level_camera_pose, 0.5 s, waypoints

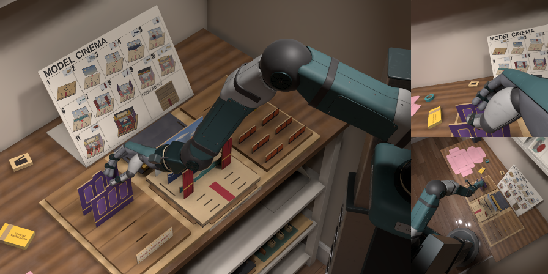R -229 1204 1005, -72 60 -34, -45 -4 89, 17, tips 15 31 124, 21 62 125, 4 63 125. Base. Camera 1380, 0 73 69, 100 0 0
R443801501428560466455496589017t500500500i500500500m500500500 B500500500

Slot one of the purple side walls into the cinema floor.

R441810501428560466454496589007t500505500i500496500m500495500
